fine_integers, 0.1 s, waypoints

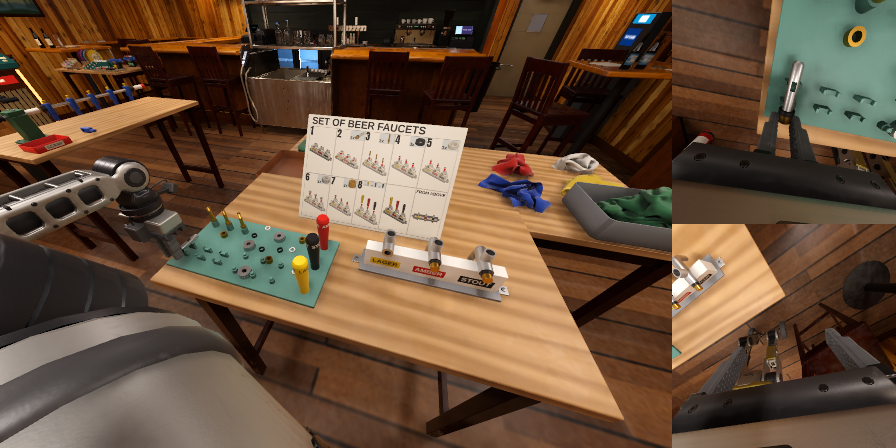R 377 -281 311, 0 0 -100, 0 -100 0, 110. L 180 577 43, -5 -1 -100, 30 -96 0, 17. Base. Head 34 42. Camera 109 48 461, 61 42 -67, 57 -82 0
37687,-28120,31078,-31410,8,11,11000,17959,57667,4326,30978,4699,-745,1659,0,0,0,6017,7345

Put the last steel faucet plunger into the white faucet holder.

37594,-28126,31042,-31408,10,13,11000,18525,56843,8326,30941,4699,-671,0,14,0,6,5997,7334
